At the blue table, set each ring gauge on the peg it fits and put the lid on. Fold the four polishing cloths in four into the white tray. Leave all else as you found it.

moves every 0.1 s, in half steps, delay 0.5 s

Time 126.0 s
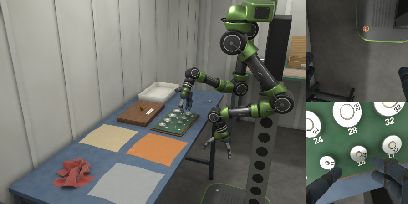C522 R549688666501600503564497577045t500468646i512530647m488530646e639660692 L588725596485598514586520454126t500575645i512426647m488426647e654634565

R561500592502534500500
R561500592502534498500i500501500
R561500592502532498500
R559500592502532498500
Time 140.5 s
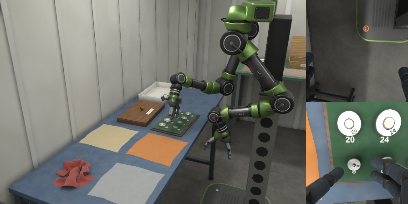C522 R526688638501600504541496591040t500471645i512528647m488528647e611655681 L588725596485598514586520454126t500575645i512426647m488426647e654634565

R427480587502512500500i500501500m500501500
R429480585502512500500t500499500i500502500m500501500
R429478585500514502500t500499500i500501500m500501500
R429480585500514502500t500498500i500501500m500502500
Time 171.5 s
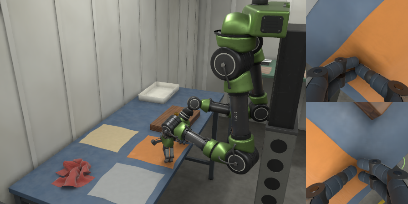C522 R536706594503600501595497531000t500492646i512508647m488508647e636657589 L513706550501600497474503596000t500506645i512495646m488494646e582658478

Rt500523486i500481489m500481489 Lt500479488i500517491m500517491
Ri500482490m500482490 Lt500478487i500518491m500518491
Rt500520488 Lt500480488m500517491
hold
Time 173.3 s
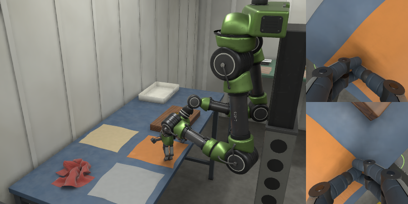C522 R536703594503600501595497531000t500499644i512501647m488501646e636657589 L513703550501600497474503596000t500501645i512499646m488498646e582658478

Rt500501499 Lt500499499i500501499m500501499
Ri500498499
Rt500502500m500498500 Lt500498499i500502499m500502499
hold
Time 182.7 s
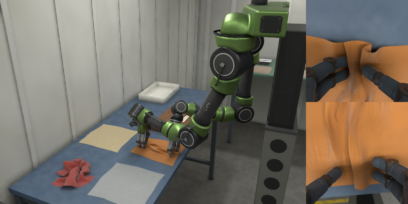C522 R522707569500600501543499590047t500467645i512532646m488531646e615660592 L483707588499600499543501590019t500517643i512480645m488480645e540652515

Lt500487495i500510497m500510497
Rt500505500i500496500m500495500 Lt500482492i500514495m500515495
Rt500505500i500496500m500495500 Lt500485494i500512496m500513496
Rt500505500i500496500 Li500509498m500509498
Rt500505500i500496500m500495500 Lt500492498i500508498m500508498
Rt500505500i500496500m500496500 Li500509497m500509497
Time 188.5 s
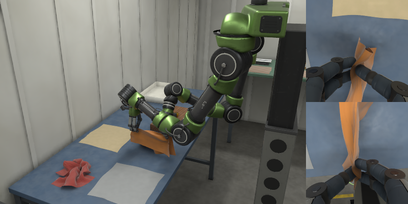C522 R514679562500600501543499590000t500494645i512505646m488507646e599659589 L473679582499600499543501590000t500506641i512490645m488491645e532649517

hold
hold
hold
hold
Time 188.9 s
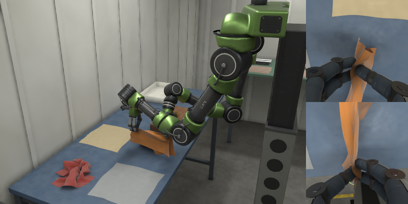C522 R514679562500600501543499590000t500494645i512505646m488507646e599659589 L473679582499600499543501590000t500506641i512490645m488491645e532649517

R498490492496500502500 L500490492496500502500
R495482484492500504500 L496480486490500504500
R493476480488500504500 L493474482486500506500
R495476480486500504500 L493476482486500506500
R498486488486500504500 L496486486486500506500
R500498494486500506500 L500498494486500504500
R504510504486500506500 L504510504486500504500
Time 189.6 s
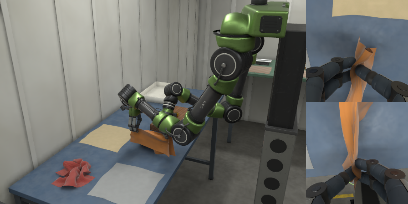C522 R514679562500600500543500590000t500494645i512505646m488507646e599659589 L473679581499600499543502590000t500506641i512490645m488491645e532649517

R506518510488500506500 L508518512486500506500
R511520518490500504500 L511518518490500506500
R513520522492500504500 L511516522492500504500
R513516524494500502500 L513514524494500502500
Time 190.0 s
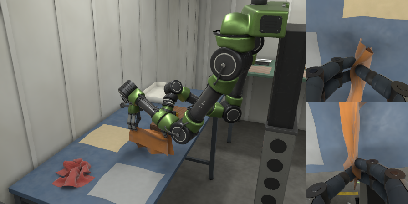C522 R512675558497600493543508590000t500494645i512505646m488507646e598659589 L471675578495599491543510590000t500506641i512490645m488491645e531648519

R513514524494500502500 L513514526494500502500
R513512526496500502500 L513514526
R513512524496500502500 L513512524496500502500
R511508518 L509506516
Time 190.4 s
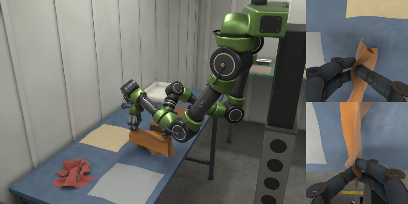C522 R513678559494599486542515589000t500494645i512505646m488507646e603659591 L472678580492598483543519589000t500506641i512490645m488491645e532647521

hold
L502500502
hold
hold
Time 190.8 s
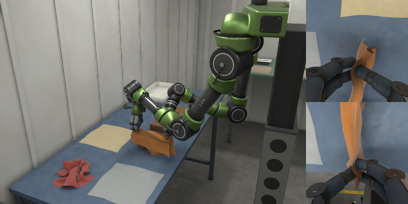C522 R515680564492598482542520589000t500494645i512505646m488507646e607660591 L474681584491597480542522588000t500506641i512490645m488491645e532647523

hold
hold
hold
hold
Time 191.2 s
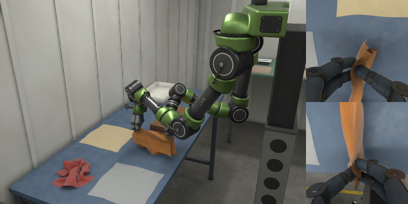C522 R516682566492598481542521588000t500494645i512505646m488507646e609660592 L475681586490597478542524588000t500506641i512490645m488491645e533646525

hold
hold
hold
R506506508496500502500 L506506508498500502500
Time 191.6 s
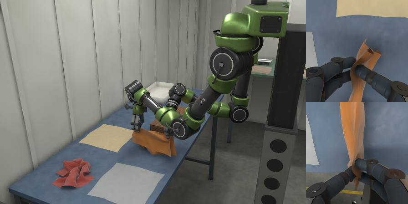C522 R516682566492598481542521588000t500494645i512505646m488507646e609660592 L475682586490597478542524588000t500506641i512490645m488491645e533646525

R511514518494500504500 L511514518494500504500
R515520527492500504500 L515520525492500504500
R515522527492500504500 L515520529492500504500
R515522527492500502500 L515520529492500504500
R513522528492500502500 L513520528492500504500
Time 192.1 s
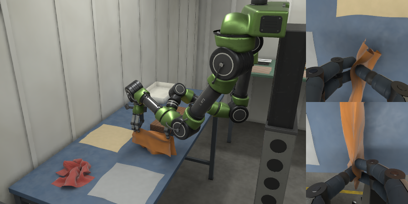C522 R516682566492598481542521588000t500494645i512505646m488507646e609660592 L475682586490597478542524588000t500506641i512490645m488491645e533646525

R513520528492500504500 L513520528492500504500
R515522527492500504500 L513520526492500504500
R515522525492500504500 L515522525492500504500
R515522525492500504500 L515520525492500504500
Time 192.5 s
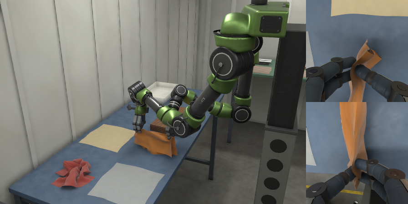C522 R518685570489597477541526587000t500494645i512505646m488507645e613660592 L477685590488596474541528586000t500506641i512490645m488491645e533646527

R513520526492500504500 L515520525494500504500
R513522526494500502500 L513520526494500504500
R511520524494500502500 L513520524494500502500
R511520522494500502500 L511520524494500502500
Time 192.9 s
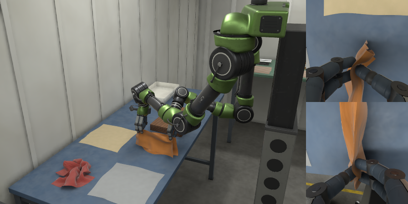C522 R520689575487595472541531586000t500494645i512505646m488507645e617660591 L479689595486594469541534585000t500506641i512490645m488491645e534644531

R513520522494500504500 L511520520494500502500
R513520522494500504500 L511520520494500504500
R513520522494500502500 L511518522494500504500
R511520520494500502500 L511518522494500504500
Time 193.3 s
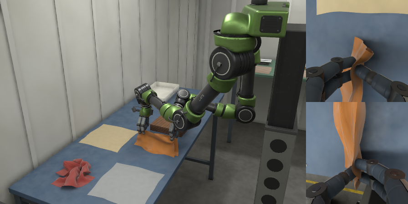C522 R522693580485593467540536584000t500494645i512505646m488507645e619659590 L481693600484592465540538583000t500506641i512490645m488491645e534642535

R511520520494500502500 L513520522494500502500
R511520522494500502500 L511520522494500502500
R513520522494500502500 L511520520494500502500
R511520520494500502500 L511516520494500504500
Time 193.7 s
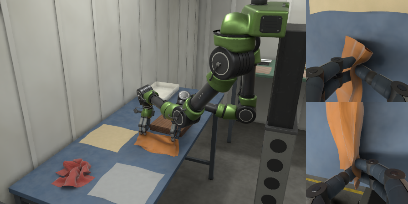C522 R524696584483592463539540583000t500494645i512505646m488507645e620659589 L483696604482590461539543582000t500506641i512490645m488491645e534640539

R508514512496500502500 L508512512
L504504506
R502500500
hold
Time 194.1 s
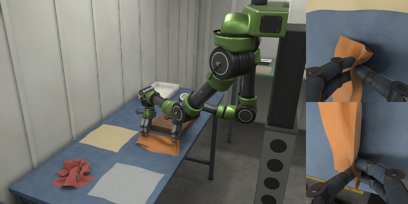C522 R525700588482590460539544581000t500494645i512505647m488507645e621659588 L484700608481589457538547580000t500506641i512490645m488491645e534636543

hold
hold
hold
L500498496
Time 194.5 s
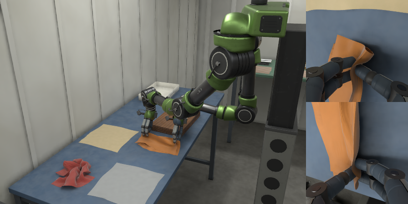C522 R526702590481589458538546580000t500494645i512505647m488507645e620659588 L486702610480587455537549579000t500506641i512490645m488491645e534633547

R500500496
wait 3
Ri500484492m500486494 Lt500489495
R502498498t500511493i500492495m500493496 Lt500496498i500506497m500505497
Rt500493499i500508499m500507500 Lt500509502i500494500m500493500
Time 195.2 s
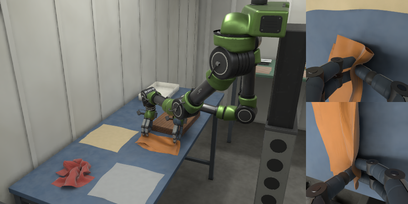C522 R526702590481589458538546580000t500494645i512505647m488507645e620659588 L485702610480587456537549579000t500506641i512490645m488491645e534634547

Rt500481501i500516500m500517501 Lt500519504i500486502m500485502
Rt500479502i500521501m500519502 Lt500521504i500484502m500484502
Rt500484501i500516501m500513501 Lt500514503i500489502m500489502
Rt500494500i500508500
Ri500502500 Lt500501500
hold
